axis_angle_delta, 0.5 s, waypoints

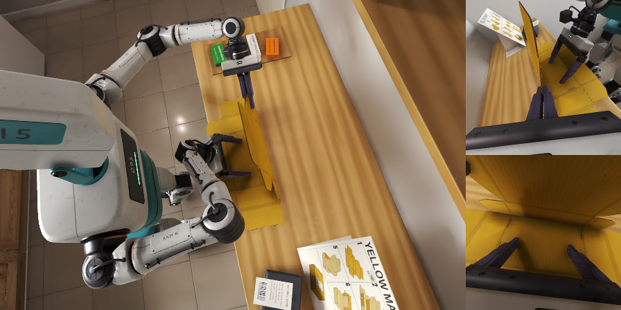R 458 34 880, 68 -3 -73, -4 -100 0, 128. L 532 173 1008, -2 -75 -66, -93 26 -27, 4. Base. Camera 410 -283 1852, 1 33 -94, 96 -26 -8

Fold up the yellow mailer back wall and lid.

right position: -0.1 0.1 -1.0; rotation: 0.03 0.82 0.57 1.6
left position: -4.2 -0.5 -1.4; rotation: 0.32 -0.86 -0.40 21.4; gripper: 0.6
base: 0.0 0.0 0.0
